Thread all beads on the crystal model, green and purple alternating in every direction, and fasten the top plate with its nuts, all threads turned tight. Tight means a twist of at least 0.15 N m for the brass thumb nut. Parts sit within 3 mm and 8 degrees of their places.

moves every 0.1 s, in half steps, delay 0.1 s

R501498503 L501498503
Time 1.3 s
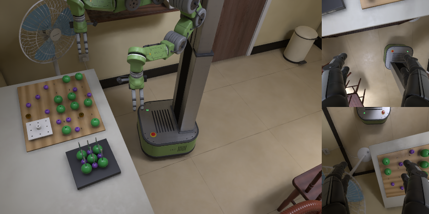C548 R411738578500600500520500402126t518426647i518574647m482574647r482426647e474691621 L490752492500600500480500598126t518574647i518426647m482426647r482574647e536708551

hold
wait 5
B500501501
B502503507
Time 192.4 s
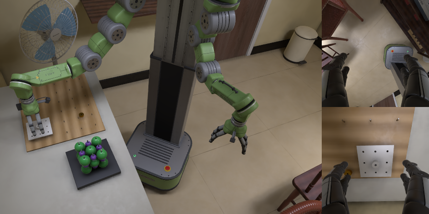C548 R372773464500600500540500408126t518428647i518572647m482572647r482428647e434709510 L596752429500600500407500537126t518574647i518426647m482426647r482574647e573709499

R504496500
hold
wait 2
R501514503
R501530503
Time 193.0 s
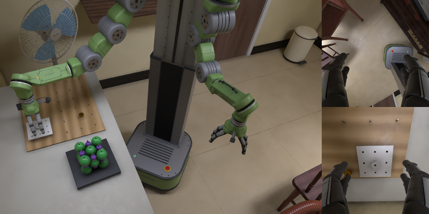C548 R373773464500600500540500408126t518428647i518572647m482572647r482428647e434710510 L596752429500600500407500537126t518574647i518426647m482426647r482574647e573709499

R502544501
R500546500
R502540501
R501530503t500503500i500497500m500497500r500503500
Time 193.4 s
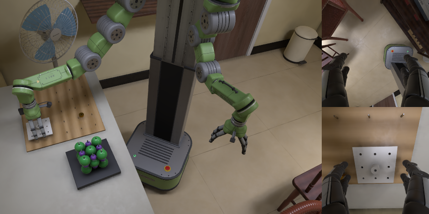C548 R372782464501600500540500408126t518428647i518572647m482572647r482428647e433709510 L596752429500600500407500537126t518574647i518426647m482426647r482574647e573709499

R501518503t500509500i500491500m500491500r500508500
R503510504t500512500i500488500m500488500r500511500
R502502501t500510500i500490500m500490500r500511500
Rt500503500i500499500m500499500r500504500
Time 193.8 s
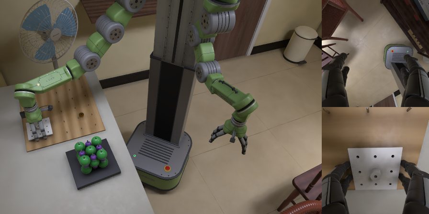C548 R372787464500600500540500408110t518437647i518563647m482563647r482436647e433709509 L596752429500600500407500537126t518574647i518426647m482426647r482574647e573709499

Rt500501502i500491502m500491502r500507502
Rt500508503i500479503m500480503r500517503
Rt500515503i500471502m500471502r500526502
Ri500474501m500474501r500527502
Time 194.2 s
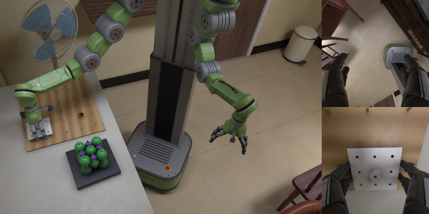C548 R372787464500600500540500408108t518437648i518561647m482561647r482437647e433709509 L596752429500600500407500537126t518574647i518426647m482426647r482574647e573709499

R502496501m500476501r500528502
R502482501i500476501
R502464501
R501436503
